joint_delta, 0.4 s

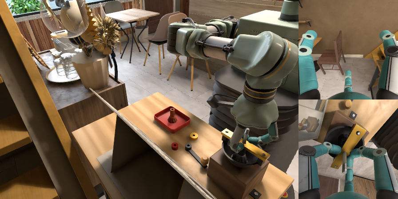R joints 102 -10 -84 76 -117 119 45, 418 155 142, -6 0 -100, -100 -4 6, 16, tips 0 -26 132, 8 8 131, -8 8 131. L joints -17 71 72 135 -141 83 -55, 399 509 381, 99 14 -7, 15 -89 43, 142, tips 0 82 147, 71 -41 147, -71 -41 147. Torso joints 244. Base. Camera 802 324 540, -43 -70 -57, -82 56 -7

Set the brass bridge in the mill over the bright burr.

R500500500500500500499508t500495506i504502500m495502500 B500500500
